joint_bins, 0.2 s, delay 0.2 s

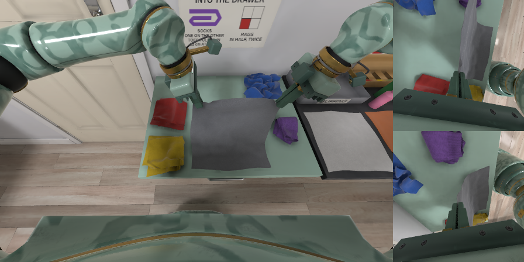R joints 120 64 -113 114 -93 80 -69, 456 -248 934, -2 33 -94, -100 -1 1, 2. L joints 97 25 -84 107 -116 89 -34, 453 -7 937, -1 -35 -94, -100 0 1, 2. Torso joints 253. Base. Head 0 60. Camera 169 0 1270, 50 0 -87, 0 -100 0

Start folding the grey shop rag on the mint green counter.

123 124 128 122 129 124 126 1 125 127 126 122 128 125 124 0 128 128 128 128 128 128
